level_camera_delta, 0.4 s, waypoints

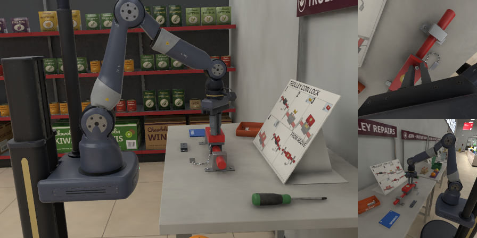R 121 323 1156, 0 100 1, -62 1 -78, 17. Base. Camera 432, -1 23 97, 100 4 0

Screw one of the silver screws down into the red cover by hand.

R501500500500500500484 B500500500
